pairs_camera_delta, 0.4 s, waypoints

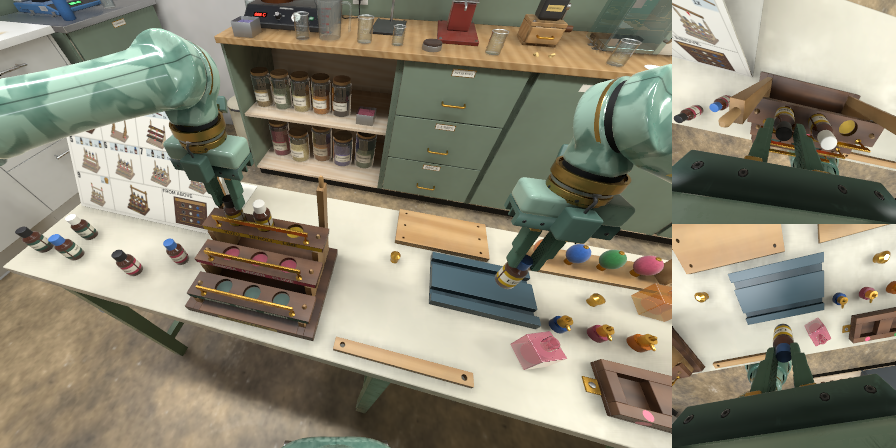R 282 53 397, -4 76 65, 98 17 -14, 19. L -191 -43 476, -1 65 76, 97 19 -14, 28. Base. Head 0 50. Camera 519, 0 -64 -77

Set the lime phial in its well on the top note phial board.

R: position x=-102 y=-26 z=+1 rotation rx=+0.1 ry=-0.2 rz=+0.2 grip=-19 | L: position x=-4 y=-10 z=-14 rotation rx=-0.1 ry=+0.0 rz=+0.0 grip=+14 | base forward=+0 left=+0 turn_left=+0.0
